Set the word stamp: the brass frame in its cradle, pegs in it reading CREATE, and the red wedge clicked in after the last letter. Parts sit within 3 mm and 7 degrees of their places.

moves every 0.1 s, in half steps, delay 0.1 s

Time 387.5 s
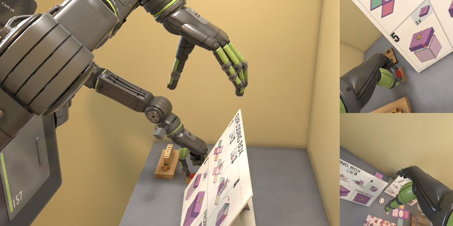C523 R515563430500600499598500481096t515488623i521606624m504606625r487607622l472604602e465533364 L514669538498600502401498514009t515469624i515434626m507457573r490460565l479461559e425589561

L498494498t501489497m500500497r500500497l501499497
L498482498m500500497r500500497
L494466500i502512497m500500497l500499498
L477454513m500500497r500500497l500500498e456502496
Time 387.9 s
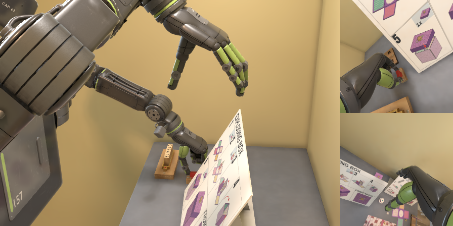C523 R515563430499600499598500481096t515488623i521606624m504606625r487607622l472604602e465533364 L514667538498600502401498514009t515470624i515435625m507457569r490460561l479460555e424589561

L455452528e434502493
L438468543m500500497r500499497l500499498e423496489
L428488549498500498500e421494484
L432498547m500500497l500499498e429496481
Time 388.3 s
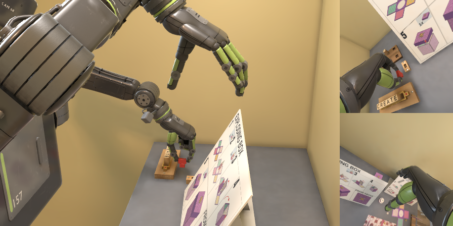C523 R515563430500600499598500481096t515488623i521606624m504606625r487607622l472604602e465533364 L504659546499600502401498514009t515470624i516435626m507456566r490460558l479460553e411589559

L444500541
L465508524m500499498r500499499l500499499
L482516511
L494512504
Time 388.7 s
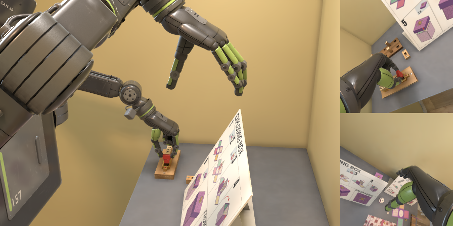C523 R515563430500600499598500481096t515488623i521606624m504606625r487607622l472604602e465533364 L494661553500600501401500514009t515470624i516435626m507456563r490459556l478458551e399588556

Lm500499500r499498499
hold
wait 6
L498500500
L498500502
